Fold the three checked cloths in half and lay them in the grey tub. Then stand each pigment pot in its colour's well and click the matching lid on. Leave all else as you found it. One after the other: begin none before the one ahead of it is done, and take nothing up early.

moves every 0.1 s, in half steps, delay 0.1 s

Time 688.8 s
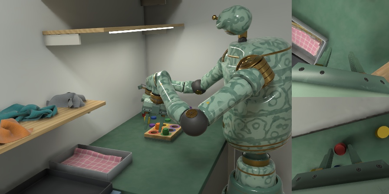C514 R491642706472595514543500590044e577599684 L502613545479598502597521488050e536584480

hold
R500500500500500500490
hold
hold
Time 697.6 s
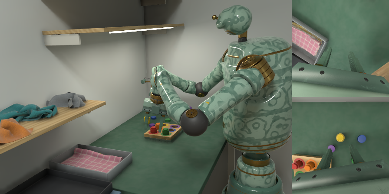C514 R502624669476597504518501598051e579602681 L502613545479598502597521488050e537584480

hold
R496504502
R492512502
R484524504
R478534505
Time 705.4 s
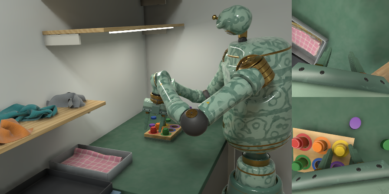C514 R517640639476597502509500600048e587613674 L502613545479598502597521488050e537584480

Re511534445
R500498500e510534439
Re508524449
hold
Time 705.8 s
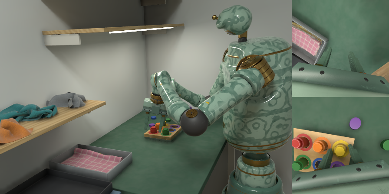C514 R517639639476597501509501600048e589619663 L502613545479598502597521488050e537584480

hold
hold
R501488502
R503474505e488486526
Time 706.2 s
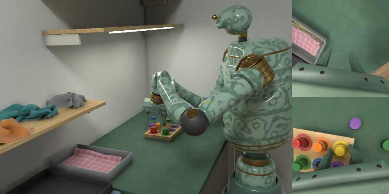C514 R517639639476597502509500600048e590620660 L502613545479598502597521488050e537584480

R505458515e479466560
R507450528e476446586
R505454546500502500500e488438591
R505466563500506500503e505442580
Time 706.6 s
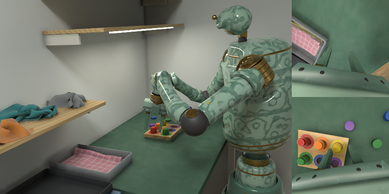C514 R518631642475597502509500600048e586613672 L502613545479598502597521488050e537584480

R501482573500510500500
R498494580498512501500
R498500584498512501500
R499502588501512502500e530498516
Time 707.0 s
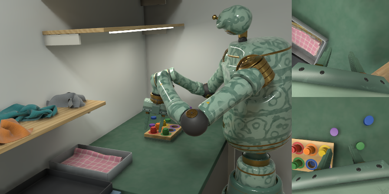C514 R518627660475597504517500599051e590605685 L502613545479598502597521488050e537584480

R505502585501510502500e531500513
R514502580501508502500e535496516
R523500580503506501500e540494518
R531500579502504499500e542492517
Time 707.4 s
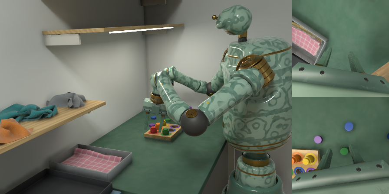C514 R519627677475597505523501597051e597604689 L502613545479598502597521488050e537584480

R534500577500504500500e544492516
R535500579e543494514
R535500579502502499500e537494511
R535498579502504499500e533494508
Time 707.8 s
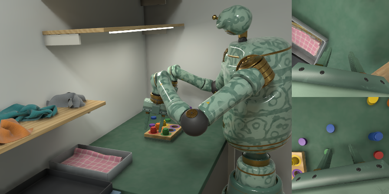C514 R527628696475597506526501597051e607603692 L502613545479598502597521488050e537584480

R537498578e530494507
R537500578502504499500e527496504
R534500577e520496504
R531498570500504500500e515496504
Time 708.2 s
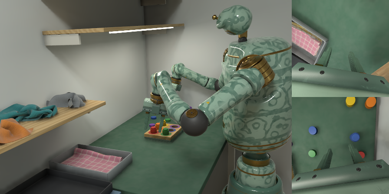C514 R535628714475597507528500596051e613602693 L502613545479598502597521488050e537584480

R523498551
R516498532502502499500
R508500516
hold
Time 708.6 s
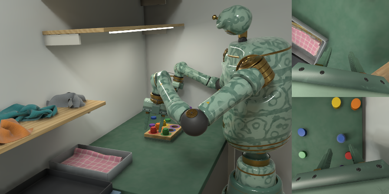C514 R540627724475597507530500596051e616601694 L502613545479598502597521488050e537584480

hold
hold
hold
R495504503
R487512506
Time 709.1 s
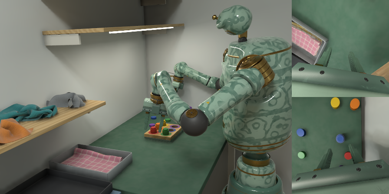C514 R540628724475597508530500595051e616601694 L502613545479598502597521488050e537584480

R479526508
R475538513
R479546511501500502500
R487548505
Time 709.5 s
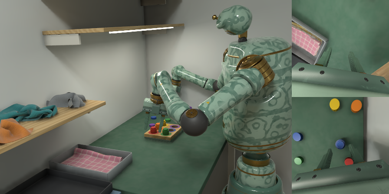C514 R535635726476597507530500595051e611602693 L502613545479598502597521488050e537584480

R492538502e490520480
R496526502
R498512501
hold
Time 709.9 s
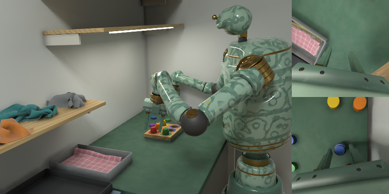C514 R534642727475597507530500596051e609606689 L502613545479598502597521488050e537584480

hold
R500498500500500500493
R499498498
hold
hold
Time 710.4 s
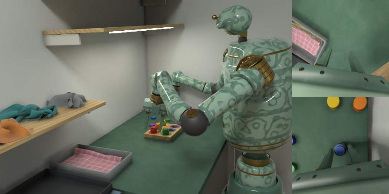C514 R533642727475597507530500596044e609606689 L502613545479598502597521488050e537584480

R502500499500500500493
hold
hold
R500498500500500500490
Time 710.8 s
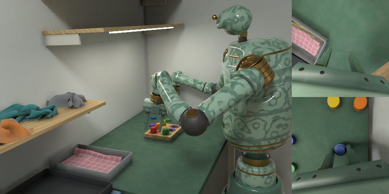C514 R533642726475597507530500596037e609606689 L502613545479598502597521488050e537584480

hold
hold
hold
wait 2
R499492494
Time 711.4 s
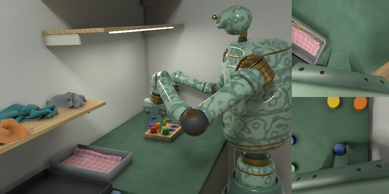C514 R533642726475597507530500596033e609606689 L502613545479598502597521488050e537584480

R497484486
R495474469
R489468452500498500500
R486472437500496500500
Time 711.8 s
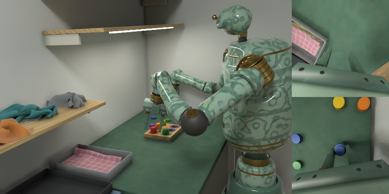C514 R532638722475597508530500596033e609606689 L502613545479598502597521488050e537584480

R486478424500494500500e496506493
R490484418497492499500e497510490
R494488418497492499500e501508493
R502492414498490501500e505508493
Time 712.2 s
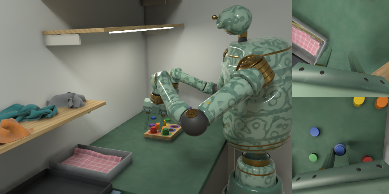C514 R529634706475597507525500597033e609607688 L502613545479598502597521488050e537584480

R508496413500488500500e510508493
R510496412499486498500e506506495
R510496412497486499500e504504494
R511498414497486499500e502504495
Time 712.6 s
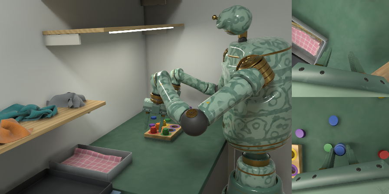C514 R530632689474596506518499598033e610608687 L502613545479598502597521488050e537584480

R512498413497486499500e497506495
R512496413499486498500e490506494
R511496414500488500500
R509496415498488501500
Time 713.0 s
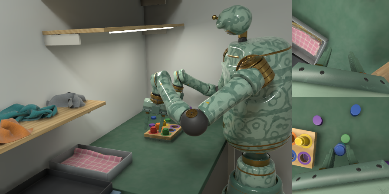C514 R532632668474597502506499600033e610609686 L502613545479598502597521488050e537584480

R506496414497486499500e472508489
R504498415499484498500e466510481
R502498414500482500500e462512479
R500498415500482500500e458512474
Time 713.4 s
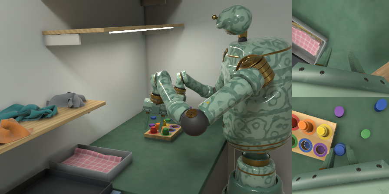C514 R533631649474597499496499600033e604611683 L502613545479598502597521488050e537584480

R495500415498484501500e452504480
R489500416498486501500e444496481
R483502421499490498500e441498472
R477504429e440496470
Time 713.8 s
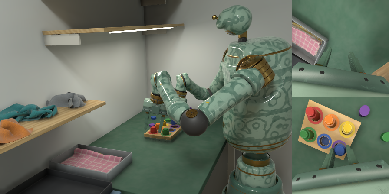C514 R531632631474597497484499599033e593612678 L502613545479598502597521488050e537584480

R475506437e449498470
R478506453e466502472
R486504471
R494502487
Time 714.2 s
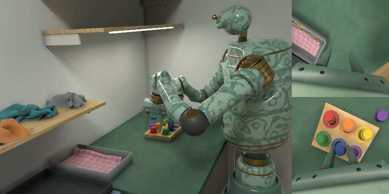C514 R526633619475597496483500599033e582611672 L501613545479598502597521488050e537584480

hold
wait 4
R501500502
hold
hold
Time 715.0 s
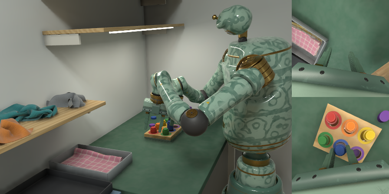C514 R526633618475597496483500599033e581612670 L502613545479598502597521488050e537584480

hold
R502500499499500503500
R502504499
R502506499501500502500
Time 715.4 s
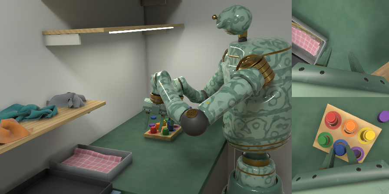C514 R526634618474596495483500599033e582612670 L502613545479598502597521488050e537584480

R500508500501500502500
R499508498
R500508500
R502506499
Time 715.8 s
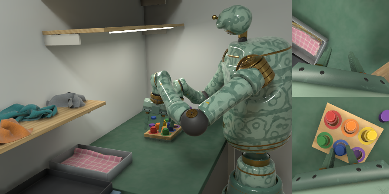C514 R526635618473596496483500599033e583613669 L502613545479598502597521488050e537584480

R502504499
R502502499
hold
hold
R500502500
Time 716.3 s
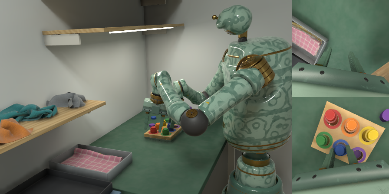C514 R526637618473596496483500599033e584614669 L502613545479598502597521488050e537584480

R500504500
R500506500
R500506500
R502506499
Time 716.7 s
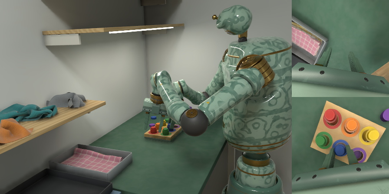C514 R526638618473596496483500599033e585614669 L502613545479598502597521488050e537584480

R502506499
hold
hold
R501500502500500500515
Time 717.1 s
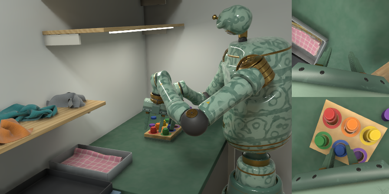C514 R526639618473596496483500599033e585615669 L502613545479598502597521488050e537584480

hold
R500500500
hold
hold
hold
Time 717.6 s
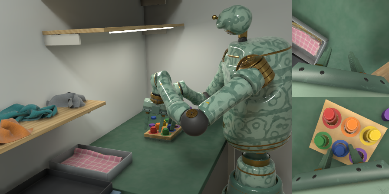C514 R526639618473596496483500599048e586615669 L502613545479598502597521488050e537584480

R503488501
R503476501
R504462507
R508454516501500502504
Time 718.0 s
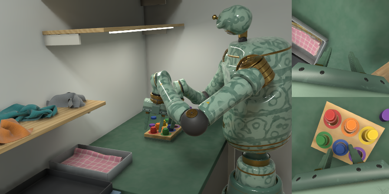C514 R526635618473596496483500599048e584614669 L502613545479598502597521488050e537584480

R515464535498504505500
R521480550498510510500
R521494563498516510500
R516502572498520505500
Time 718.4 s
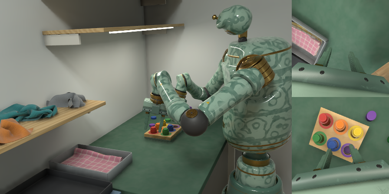C514 R529629626467594496488500599052e586610677 L502613545479598502597521488050e537584480

R510506578499522503500
R506506578500524500500e547484535
R497506578502522499500
R488508573502518499500
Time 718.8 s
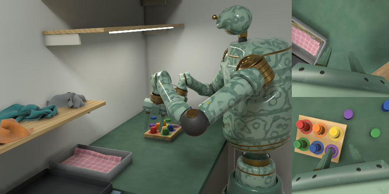C514 R531630644466594501506501600052e599606687 L502613545479598502597521488050e537584480

R478508572500516500500
R472506565501512502500
R479504547501508502500
R488504529500506500500e502502499
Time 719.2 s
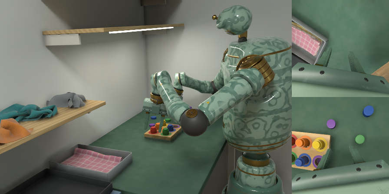C514 R526632659466594505516500599052e603603692 L502613545479598502597521488050e537584480

R494502514
hold
R500498500
hold
hold
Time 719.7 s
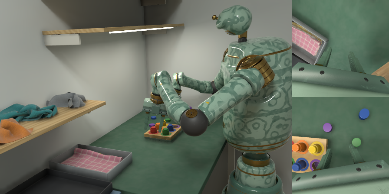C514 R525632661466594506518500598052e604603692 L502613545479598502597521488050e536584480

hold
hold
R501498497
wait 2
R500500500
hold
Re502512486
